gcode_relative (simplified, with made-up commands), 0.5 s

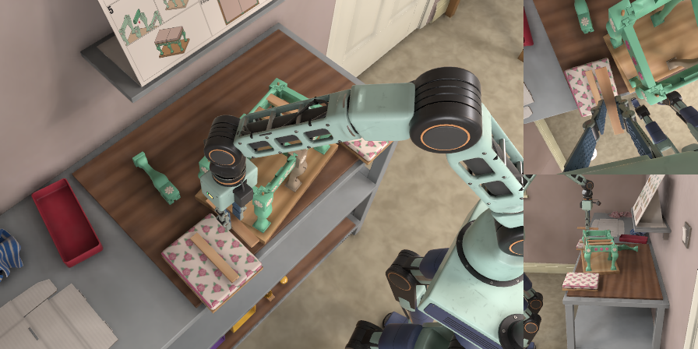R 519 235 973, 0 0 -100, -21 -98 0, 22. Base. Camera 200 617 1966, 28 -44 -85, -82 -57 2

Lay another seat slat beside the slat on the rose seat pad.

G91 G1 X-1.2 Y4.8 Z-107.9 A-0.3 B-0.3 C-0.6 S0.0
